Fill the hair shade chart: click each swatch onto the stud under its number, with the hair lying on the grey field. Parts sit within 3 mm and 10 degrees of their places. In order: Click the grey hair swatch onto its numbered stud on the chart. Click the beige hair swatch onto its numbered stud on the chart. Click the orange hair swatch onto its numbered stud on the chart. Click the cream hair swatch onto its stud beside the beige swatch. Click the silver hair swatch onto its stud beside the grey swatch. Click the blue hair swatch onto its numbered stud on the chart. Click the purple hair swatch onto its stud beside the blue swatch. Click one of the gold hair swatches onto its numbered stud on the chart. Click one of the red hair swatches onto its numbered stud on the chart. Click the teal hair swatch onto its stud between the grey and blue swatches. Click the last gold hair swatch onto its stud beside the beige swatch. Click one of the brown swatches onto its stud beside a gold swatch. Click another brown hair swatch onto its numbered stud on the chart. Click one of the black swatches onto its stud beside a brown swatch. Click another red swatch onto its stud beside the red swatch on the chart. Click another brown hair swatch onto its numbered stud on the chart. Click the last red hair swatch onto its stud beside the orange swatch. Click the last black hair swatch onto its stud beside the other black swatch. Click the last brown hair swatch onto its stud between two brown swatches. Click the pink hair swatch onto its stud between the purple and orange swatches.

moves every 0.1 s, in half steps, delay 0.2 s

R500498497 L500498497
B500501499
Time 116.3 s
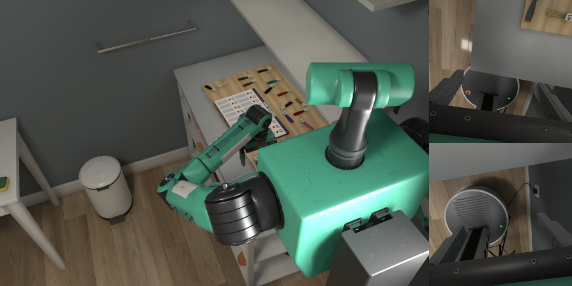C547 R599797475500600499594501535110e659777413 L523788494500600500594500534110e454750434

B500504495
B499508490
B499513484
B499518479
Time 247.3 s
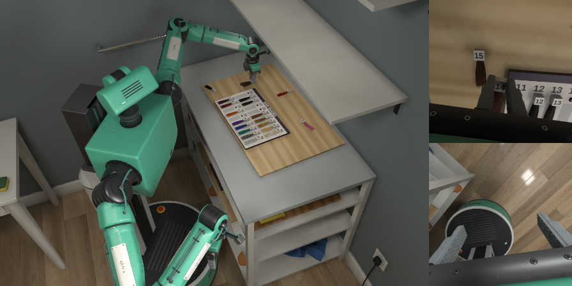C547 R481824420500600499472499404110e423806358 L530833658499600501531501405017e442748663

L508510389496492502500
L505510429
L501510462500498500500
hold
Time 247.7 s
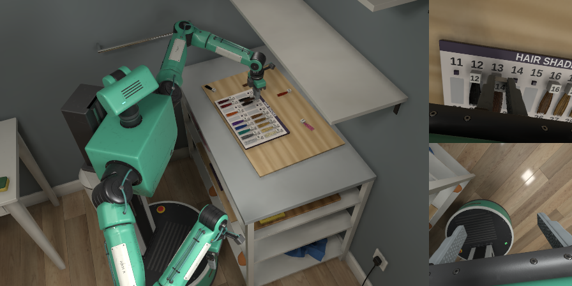C547 R481824420500600499472499404110e423806358 L532835631498600499537500407017e449754663

hold
hold
L500504500500498500500
L501510498
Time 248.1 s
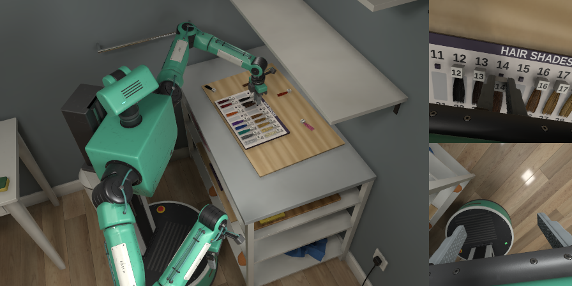C547 R481824420500600499472499404110e423806358 L532836629498600500538500407017e450754663

L501512498
L500512500
L497514500
L497518500
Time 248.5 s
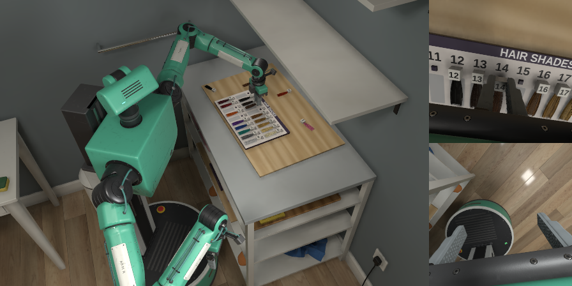C547 R481824420500600499472499404110e423806358 L533839629498600499538500408017e452755663

L498522499
L498528499
L498530499
L498526499
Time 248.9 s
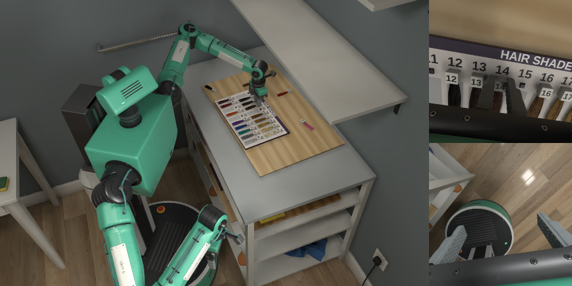C547 R481824420500600499472500404110e423806358 L532840629498600500538500408017e452755663

L498516499
L498506499
L498498499
L498492499
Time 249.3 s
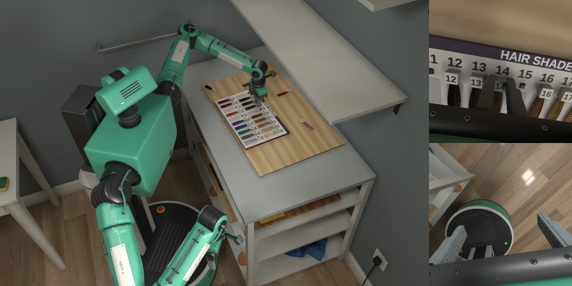C547 R481824420500600499472500404110e423806358 L532841629497600499539500408017e452755663

hold
hold
hold
L498490499501500498510
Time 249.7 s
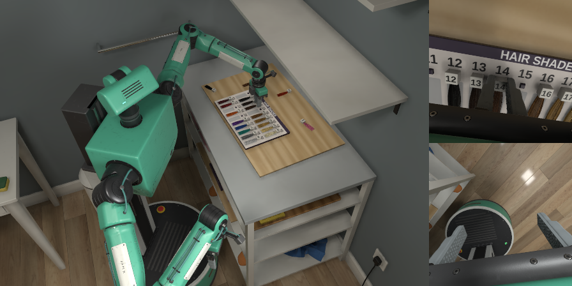C547 R481824420500600499472499404110e423806358 L532841629497600499538500408017e452755663

L498490499500500497508
hold
L497488500
L500476500
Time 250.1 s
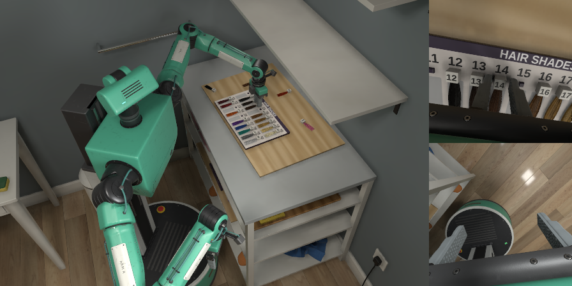C547 R481824420500600499472499404110e423806358 L532839629498600499538500408025e452755663

L503470503
L512472507500500500507
L537482521
L563492537501500498500
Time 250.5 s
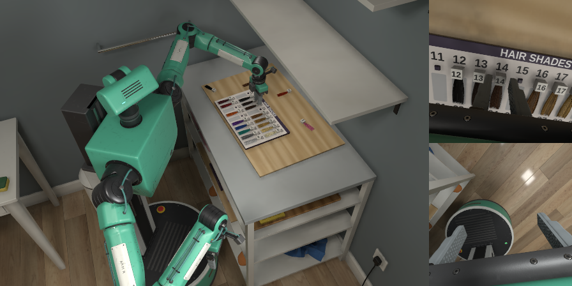C547 R481824420500600499472499404110e423806358 L534834630498600499539500408032e451754663

L590498552
L605498562
L610500564503500497500
L609500563
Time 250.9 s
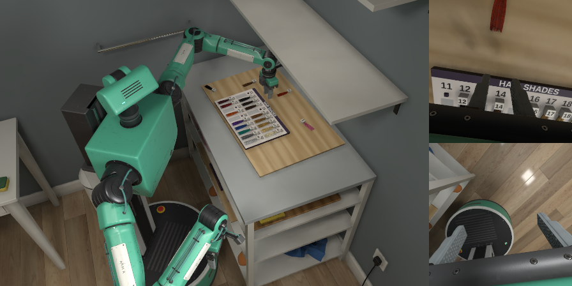C547 R481824420500600499472499404110e423806358 L552834640498600499538500408032e463763660

L594504553501500496500
L576508543
L548508530
L522506514
